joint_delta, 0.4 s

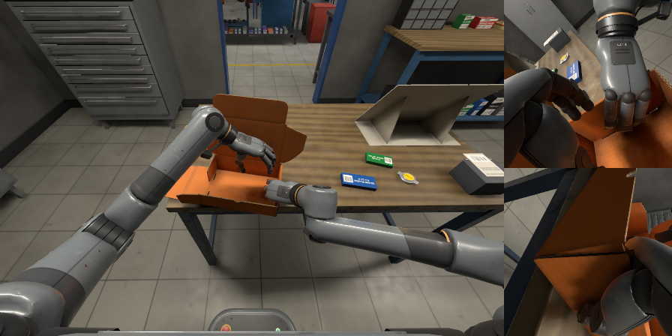R joints 30 63 -70 124 4 -36 11, 505 -90 824, 58 -14 -80, 26 96 2, 3, tips 13 38 123, 24 56 123, 6 58 123, -14 60 120. L joints 38 26 -29 100 77 -81 -42, 539 -13 921, 1 -17 -98, 6 98 -17, 71, tips 16 -3 123, 28 -90 125, 6 -90 124, -16 -90 121. Torso joints 639. Base. Head 0 49. Camera 129 0 1391, 66 0 -75, 0 -100 0

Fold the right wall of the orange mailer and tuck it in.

R498499501500497502501497t510537479i499482491m500493497r500495499 L530459466448501510461501t500500500i500500500m500500500r500500500 B500500500
